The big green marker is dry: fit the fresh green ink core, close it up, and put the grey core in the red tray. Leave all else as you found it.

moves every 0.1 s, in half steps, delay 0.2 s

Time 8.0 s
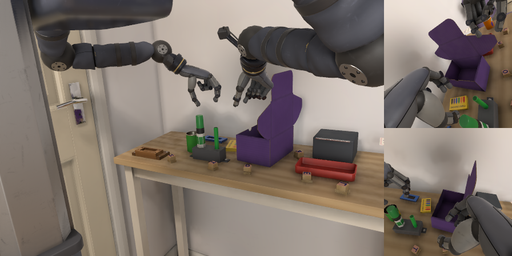C515 R532541460464586536570500571019t515523624i516570625m506544574r490541566l478539559e558506348 L506546500512599506401512503046t515484624i524423625m506423625r490460566l479461560e401497476

L477500516491504513500
L487498508494500506500
hold
L501500498
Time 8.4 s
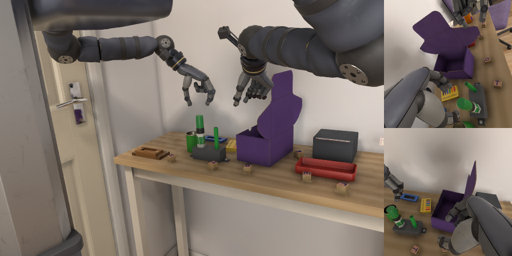C515 R532540460464586536570500571019t515523624i516570625m506544574r490541566l478539559e558506348 L501547503500600501400500510046t515484624i524423625m506423625r490460566l479461560e403494479

hold
L500502500500502500500
L500502500500514500500
L501504498500528500500
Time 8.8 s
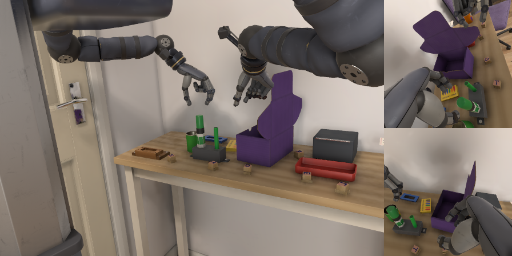C515 R532540460464586536570500571019t515523624i516570625m506544574r490541566l478539559e558506348 L501547503500600500401500510046t515484624i524423625m506423625r490460566l479461560e403494479

L501508498499550502500
R500500500 L499512497500570500500
L502514497500582500500
L501516496500588500500
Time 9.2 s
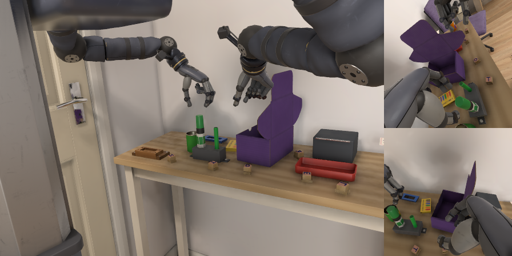C515 R532540460464586536570499571019t515523624i516570625m506544574r490541566l478539559e558506348 L501548502500600500410500544046t515484624i524423625m506423625r490460566l479461560e410494482

L501518496500588500500
L501524496500584500500
L501538498500572500500
L501554498500556500500
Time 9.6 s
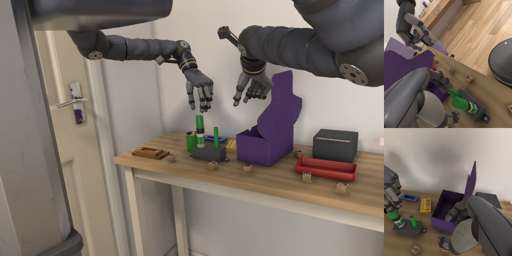C515 R532540460464586536570500571019t515523624i516570625m506544574r490541566l478539559e558506348 L501553501500600500455500589046t515484624i524423625m506423625r490460566l479461560e429492484

L498562499502530501500
L498560499t500495500i500505500m500505500
L497548501
L499532502501500498500t500495500i500505500m500505500
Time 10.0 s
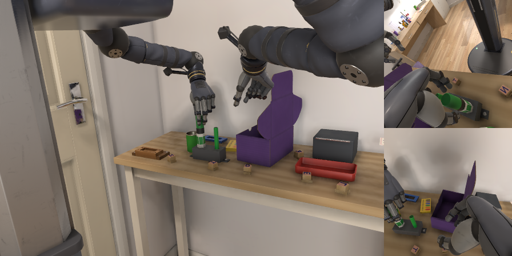C515 R532541460464586536570500571019t515523624i516570625m506544574r490541566l478539559e558506348 L501565501499600500480500598044t515483624i524424625m506424625r490460566l479461560e441493482

L500516500t500496500i500504500m500505500
Lt500496500i500504500m500505500
Lt500496500i500504500m500505500
Lt500496500i500504500m500505500
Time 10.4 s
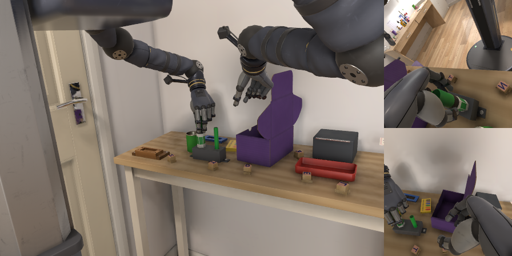C515 R532540460464586536570500571019t515523624i516570625m506544574r490541566l478539559e558506348 L501570501500600500480500598031t515477624i524430625m506431625r490460566l479461560e444494480

Lt500496500i500504500m500505500
Lt500496500i500504500m500505500
L500500500500498500500t500501500i500504500m500499500
L500500500500478500500i500504500m500499499
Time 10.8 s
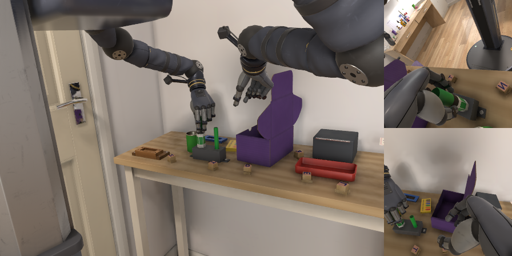C515 R532540460464586536570500571019t515523624i516570625m506544574r490541566l478539559e558506348 L501570501500600500480500598024t515474625i524435625m506435626r490460566l479461560e443494480

L500500500500452500500i500505500
L500500500500426500500t500494499i500501499m500503499
L498500499500406500500t501486497i499503498m500506498r500500498l500500498
L497500501500398500500t502480494i498506497m499509497r500500497l501500497
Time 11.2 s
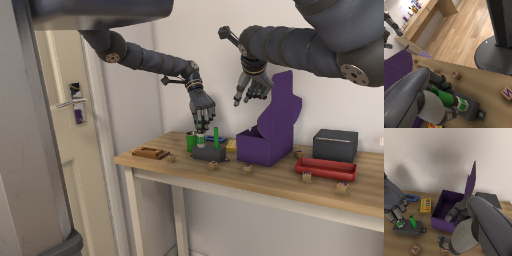C515 R533541460464586536570500571019t515523624i516570625m506544574r490541566l478539559e558506348 L501570501499600500449499586023t515475625i524439625m506435625r490460566l479461560e433498480

L500498500501396498500t504476492i498510497m499511496e396514478
L503498499501396498500t504477493i498510497m499513495r500500497l501499497e411520467
L504498501499398497500m499514494r500500497e440548435
L502498501499400497500r500500497l500500498e470566409
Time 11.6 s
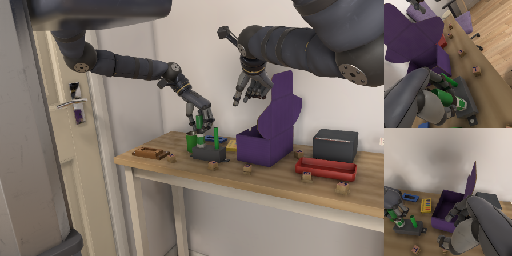C515 R532540460464586536570500571019t515523624i516570625m506544574r490541566l478539559e558506348 L501570501499600500404499526019t513471624i523440624m506435625r490460563l479461556e411503474

L499498502500402500500m500513495r500500497l500500498e491564407
L500500500502400501500
L500500500502398501500r500499497l500499498
L500500500500396500500
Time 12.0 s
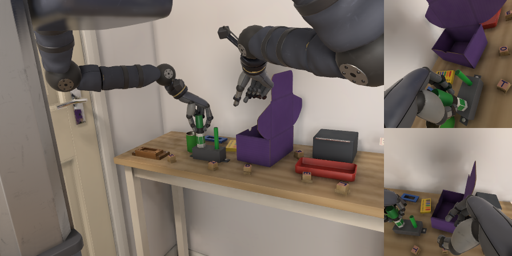C515 R532540460464586536570500571019t515523624i516570625m506544574r490541566l478539559e558506348 L501570501500600500411500454019t516471624i523439625m506435625r491460559l479460554e409516454

L498502499499394502500e579540411
L499502497498394503500t501478493r499499499l500499499e573516463
L499504497499394504500e564498512
L499504497499394504500e566488538
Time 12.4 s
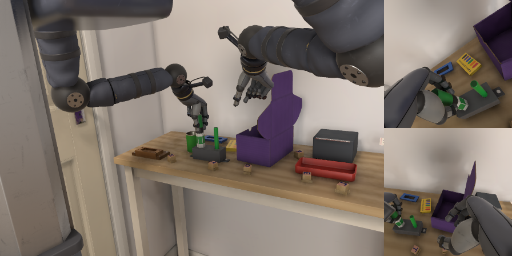C515 R533540460464586536570500571019t515523624i516570625m506544574r490541566l478539559e558506348 L501569501501600500470500405018t516471624i523439625m506435625r490459557l479459552e423524438

L498504496499394502500t500479493m499514494r500499499l500500499e575480546
L498502496499404502500t500489497i499505498m500507497e580480528
L498502496498420503500t500501500i500501500m500501500r500501500l500500501
L499502494498460503500t500501500i500499500m500499500r500501501l500500501
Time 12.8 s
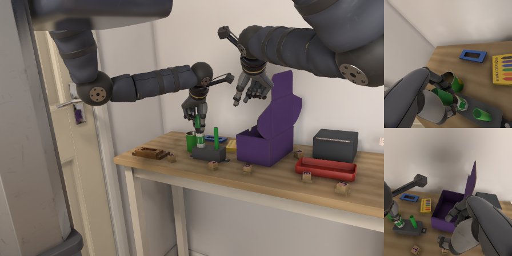C515 R532540460464586536570500571019t515523624i516570625m506544574r490541566l478539559e558506348 L501570502501600501545500411019t516471624i523438625m506435625r490458556l478459551e438521445

L499502494499516502500t500502500i500497500m500497500
L497502498499562502500t500503500i500496500m500496500
L497500498499590502500t499506500i500492500m500494500r500500502l500500501e403504529
L498500499500602500500t499506500i500493500r500501504
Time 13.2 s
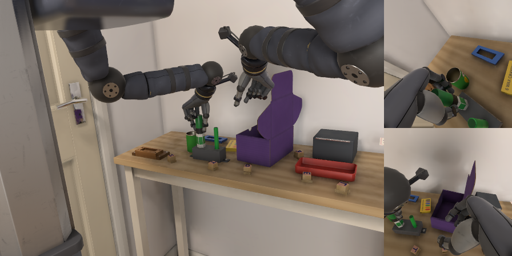C515 R533541460464586536570500571019t515523624i516570625m506544574r490541566l478539559e558506348 L501570501500600501542501409025t516474624i524435625m506432626r490459557l478459552e437521445

L501500498498606499500t499503500m500498500l501502504
L502500497497608501500l501501503e401460561
L502500497500608500500r500500502
L501500498498608499500r500500502l501502503
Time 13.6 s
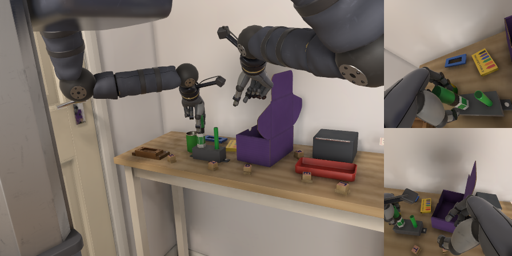C515 R532540460464586536570500571019t515523624i516570625m506544574r490541566l478539559e558506348 L501570501499600500467500406036t515479624i524428625m506428626r490460561l478460555e415517455

L501500498498608499500r500500502l501502503
L499498502498598499500r500500502
L498498503498582499500r500500502l500500501
L499496502498572499500r500500502l500499501
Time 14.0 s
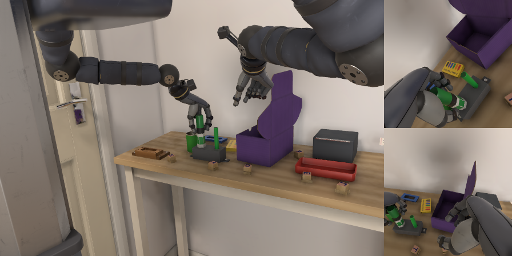C515 R532540460464586536570499571019t515523624i516570625m506544574r490541566l478539559e558506348 L501570501499600500410499456036t515479624i524428625m506428626r490460564l479462558e404502472

L499498502498568499500
L499498504498568499500e529466536
L499498504498568499500
L502498504498572499500
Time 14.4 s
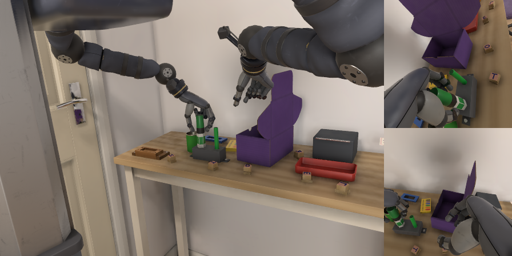C515 R532540460464586536570500571019t515523624i516570625m506544574r490541566l478539559e558506348 L501570501499600500400499507036t515479624i524428625m506428626r490460566l479461559e407492482

L503498499499586497500
L503498499501598498500
L503498499500602500500
L503498499500600500500t500495500i500504500m500506500
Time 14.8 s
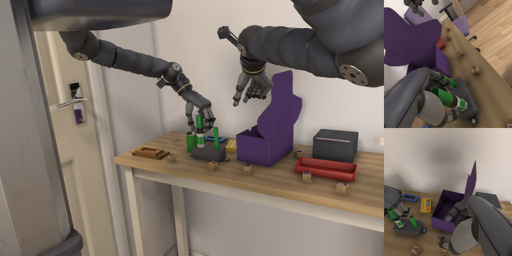C515 R532540460464586536570499571019t515523624i516570625m506544574r490541566l478539559e558506348 L501570501500600500424500564036t515479624i524428625m506428626r490460566l479461559e421493484

L500500500500586500500
L499500502502562501500t500495500i500504500m500506499
L497498501502532501500t500496500i500504500m500506499
Lt500501500i500504500m500505500
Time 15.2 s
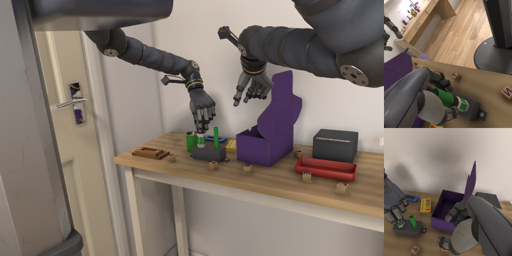C515 R533541460464586536570500571019t515523624i516570625m506544574r490541566l478539559e558506348 L501570501501600500475500597027t515475624i524432625m506434625r490460566l479461559e441491484

Li500504500m500499500
L500500500i500504501m500499500
Li500504501
L503500499499498502500i500505500
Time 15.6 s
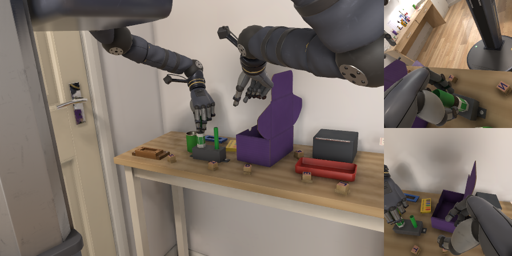C515 R532540460464586536570500571019t515523624i516570625m506544574r490541566l478539559e558506348 L501569501500600500480500598025t516476625i524437625m506435625r490460566l479461559e442491483

L500500500500476500500i500508499
L500500500500450500500t500492499i499504499m500503499e439506507
L497502501502424501500t501486497i499504498m500506498r500500497l500500497
L497502501500406500500t502485497i499504498
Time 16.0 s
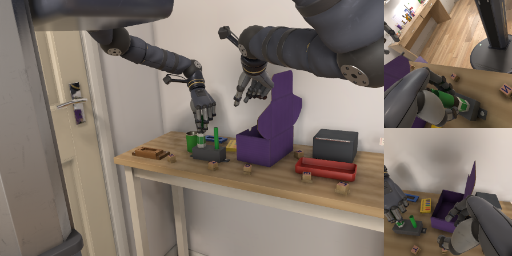C515 R533541460464586536570500571019t515523624i516570625m506544574r490541566l478539559e558506348 L501569501500600500462500593023t515476625i524441626m506435625r490460566l479461559e437491484

L497500501501398498500t502490498m500504499r500500497l501500497
L500500500501398498500t502489497i498507498m499505498r500500497l501499498e402496494
L500500500500410500500t502487496i498508497m499507497l501499498
L497500501500426500500t502486496i498509497r500500497l500500498
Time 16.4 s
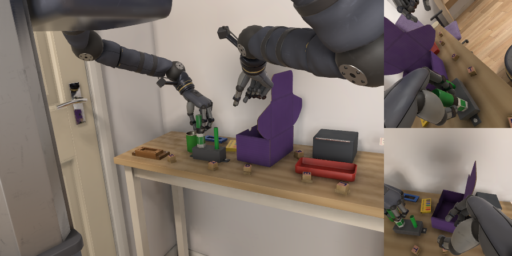C515 R532540460464586536570500571019t515523624i516570625m506544574r490541566l478539559e558506348 L501570501499600500410499543021t515473624i524440626m506435625r490460562l479460556e415493483

L497500501501432498500t502484496m500508497l500500498e460502488
L497502501500434500500i498510497r500499497l500500498
L498500499500436500500l500499498
L498500499502434501500
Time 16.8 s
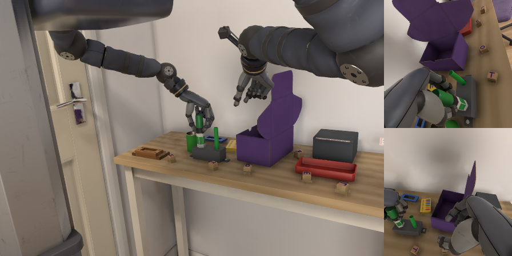C515 R533540460464586536570500571019t515523624i516570625m506544574r490541566l478539559e558506348 L501570501500600499400500491020t515473624i524440626m506436625r490460559l479460553e406493481

L498502499502428501500t503484496r499499499l500499499
L499502502502414501500
L499502502502402501500
L496502502501394503500r500499499l500499499
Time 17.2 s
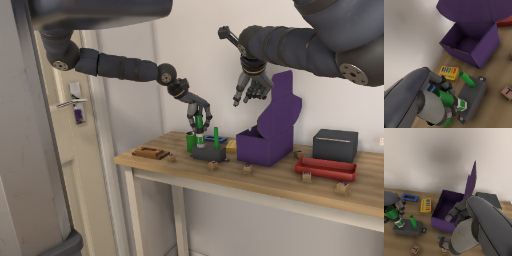C515 R532541460464586536570500571019t515523624i516570625m506544574r490541566l478539559e558506348 L501569501501600499419500441020t515473624i524440626m506436625r490459557l478459552e404503471

L497502501501392503500
L497502501501392503500
L496502499501394503500e602538446
L497502498499394504500
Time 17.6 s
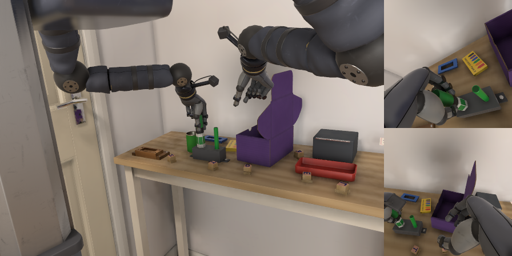C515 R532540460464586536570500571019t515523624i516570625m506544574r490541566l478539559e558506348 L501569501502600500485500401020t516473624i524440626m506436625r490458556l478458551e418517455

L498502496499400504500t501490498i499506498m500505499r500499500
L499502494499416504500t500498500i500501500m500501500r500499500
L499502494499450504500t500501500i500499500m500499500r500501500
L499502494498504503500t500502500i500497500m500497500r500501500
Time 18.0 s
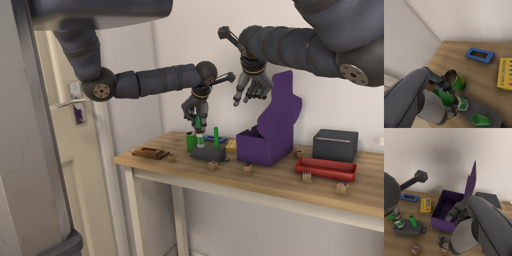C515 R532540460464586536570500571019t515523624i516570625m506544574r490541566l478539559e558506348 L501569502501600501554500416021t516473625i525439626m506435625r490457556l478458551e440520447

L498502496499552502500t500504500i499497500m500497500e443504517
L497502498500584500500t500506500i499492500m500494500r500500501l500501501
L498500499500600500500t500504500i499489499r500502503
L498498499500604500500t499502500i500492499r500501506l501502505e395476548
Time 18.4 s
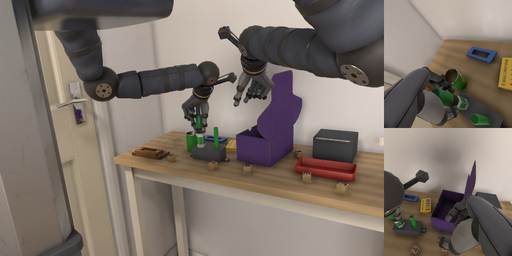C515 R532541460464586536570500571019t515523624i516570625m506544574r490541566l478539559e558506348 L501570501500600500528500404030t516477625i524434626m506431625r490458556l478458551e431520450

L500498500500606500500i500498500r500501504l501501503
L500500500500606500500i500501500r500500503l501501506
L500500500498606499500r500500502
L500500500498606499500r500500502l500501504e451422583
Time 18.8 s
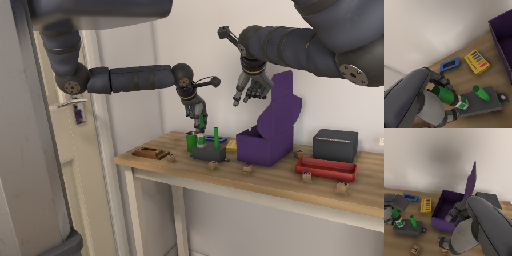C515 R532540460464586536570500571019t515523624i516570625m506544574r490541566l478539559e558506348 L501570501499600501452500412037t515479625i524427626m506428625r490460562l479460556e410513461

L502498501498600499500t500499500r500500502
L499496504498584499500r500500502
L499496504498570499500r500500502
L501498503500566500500
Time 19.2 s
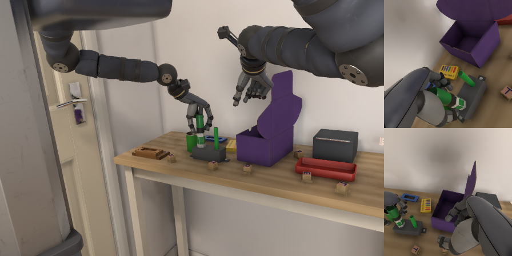C515 R532540460464586536570499571019t515523624i516570625m506544574r490541566l478539559e558506348 L501570500499600500406499467036t515479625i524428626m506428625r490460564l478461559e404497477

L499498504501566498500
L499498504499566497500
L501498503498566499500
L503498499500576500500
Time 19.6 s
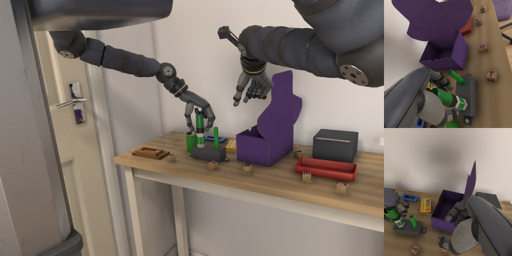C515 R532540460464586536570499571019t515523624i516570625m506544574r490541566l478539559e558506348 L500570501499600501401499515036t515479625i524428626m506428625r490460566l478461560e409490484

L503498499500590500500
L503498499500598500500
L503498499500602500500t500498500i500502500m500502500
L501500498500594500500t500494500i500506500m500505500e607484502
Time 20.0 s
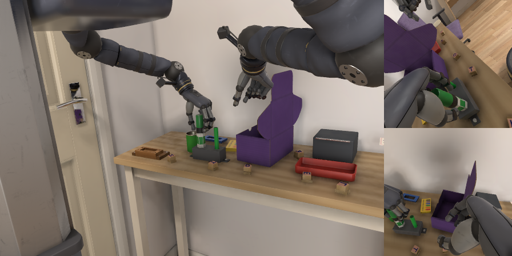C515 R532540460464586536570499571019t515523624i516570625m506544574r490541566l478539559e558506348 L501569501500600500430500571036t515479625i524428626m506428625r490460566l478461560e424492485

L500500500500576500500m500505500
L499498502502548501500t500495500i500506500m500505500
Lt499500500i500506500m500505500
Li500506500m500505500
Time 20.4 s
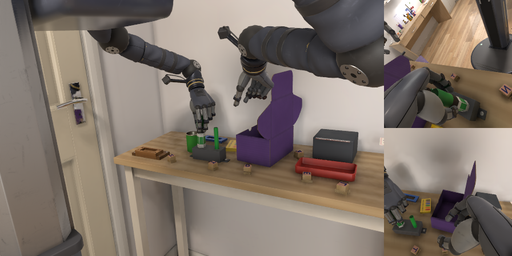C515 R533540460464586536570500571019t515523624i516570625m506544574r490541566l478539559e558506348 L501569501501600500478500598026t516474625i524434626m506433625r490460566l478461560e442489485

L500500500499500502500i500506500m500501500
Lt500499499i500506499
hold
Lt500491498i499503499m500504499
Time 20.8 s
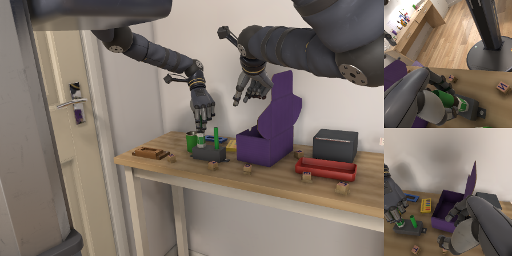C515 R532540460464586536570500571019t515523624i516570625m506544574r490541566l478539559e558506348 L501569501500600500480500598023t515476625i524440626m506435626r490460566l478461560e443489484

L500500500501482498500t501485497i499505498m500507498r500500497l501500497
L500500500501454498500t501487497m500506498
L497500501500428500500t501486497i499506498r500500497
L497500501500408500500m500506497r500500497l501500497
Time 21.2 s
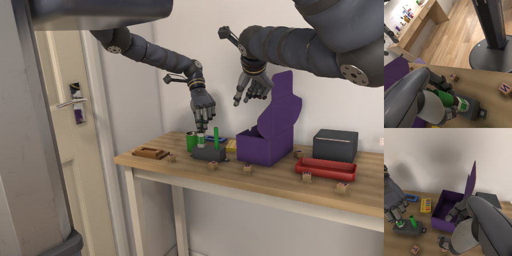C515 R533541460464586536570500571019t515523624i516570625m506544574r490541566l478539559e558506348 L501569501500600500465500593020t515474624i524441625m506437626r490460563l479461557e437490485

L498500499500400500500t501485497i498507498m500507497r500500497e392502499
L500500500500402500500t502484496m500508497r500500497
L500500500500410500500t502482495i498509497m499510496r500500497l500500498
L500502500501420498500
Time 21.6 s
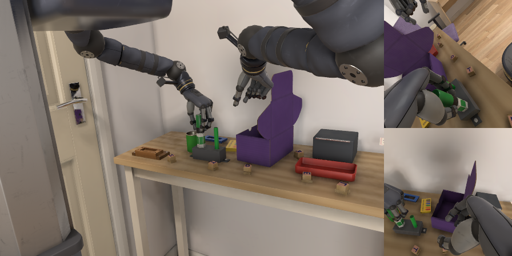C515 R532540460464586536570500571019t515523624i516570625m506544574r490541566l478539559e558506348 L501569501499600500412499548020t515473625i524441626m507436625r490460560l480461555e416491485

L498502499501426498500r500499498l500499498e456504487
L497500501500430500500e464522475
L497500501500432500500
L500502500500434500500r499499499l500499499
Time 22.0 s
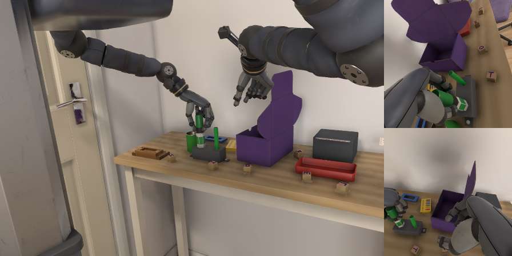C515 R532540460464586536570500571019t515523624i516570625m506544574r490541566l478539559e558506348 L501569501500600500400500493019t515473624i524441625m506436625r491460558l479460552e406492482

L500502500500430500500
L500502500501416503500
L499502502501402503500t503483495r500498499l500499499
L497502501502394501500
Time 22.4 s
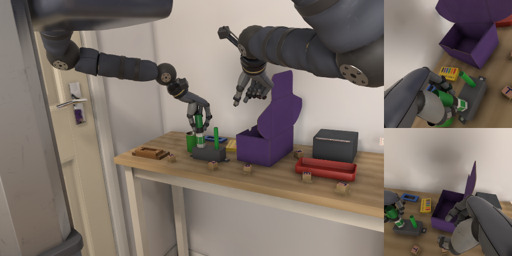C515 R532540460464586536570500571019t515523624i516570625m506544574r490541566l478539559e558506348 L501569501500600500418500442019t514473624i524441625m506436625r490459557l479459551e404502472

L497502501502394501500
L497502498499394502500
L498502496499392502500e601538443
L498502496499392504500
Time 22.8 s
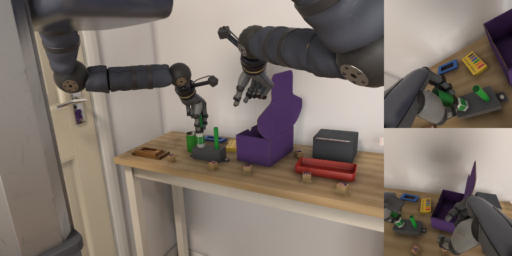C515 R532540460464586536570500571019t515523624i516570625m506544574r490541566l478539559e558506348 L501569502501600500483500401019t516472624i524440626m506436625r490457556l478458551e418517456

L499502494499400504500t501489498i499506498m500507498
L500502493498416503500t500497500i500501500m500501500
L498502492498446503500t500501500i500499500m500499500
L499502494499498502500t500502500i500497500m500498500
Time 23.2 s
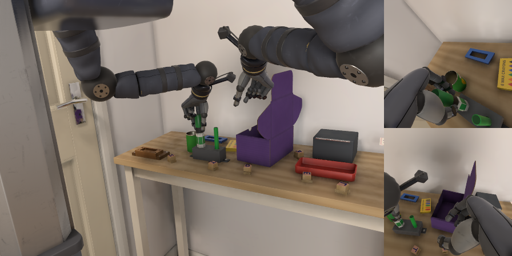C515 R533541460464586536570500571019t515523624i516570625m506544574r490541566l478539559e558506348 L501569502501600501553500415020t516473625i525440626m506436626r490457556l478458551e440520448

L498502496499548502500t500503499i499497499m500497499e448504516
L498502496499582502500t499505500i499494500m500495500r500500501l500500501
L499500497497600501500t499506500i499489500m500494500r500502504l500501504
L501500498498606499500t499502500i500491500r500501503l501503504e393476548
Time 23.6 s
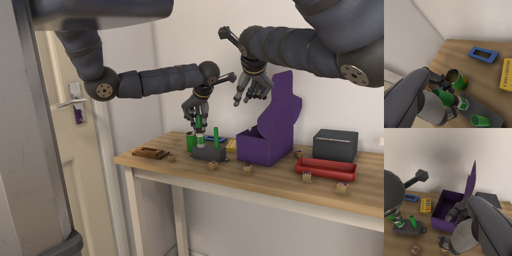C515 R532541460464586536570500571019t515523624i516570625m506544574r490541566l478539559e558506348 L501569501500600501531501405028t516477624i524435625m506432625r490457556l478458551e432520450

L503498499500606500500i500496500r500502506l500501504
L501500498500606500500l500500502
L501500498498608499500i500501500r500500504l500500502
L501500498498608499500r500500502e447422582
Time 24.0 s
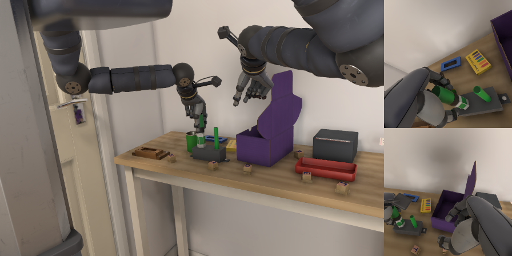C515 R532540460464586536570500571019t515523624i516570625m506544574r490541566l478539559e558506348 L501569501499600501454500411036t515479624i524427626m506428625r490460562l478460556e411513461

L500498500498600499500r500500502l500500502
L499498502498584499500r500500502
L501496503498572499500l500500502
L502496504498566499500l501500501
